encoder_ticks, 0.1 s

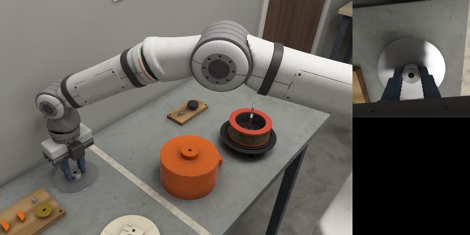R joints -29 72 47 0 61 29, 704 357 17, 1 1 -100, 0 -100 -1, 29. Torso joints 589. Base. Camera 126 614 632, 53 -59 -60, -74 -68 1
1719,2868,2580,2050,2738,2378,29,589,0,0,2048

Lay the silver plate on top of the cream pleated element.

1719,2847,2606,2050,2734,2377,21,589,0,0,2048
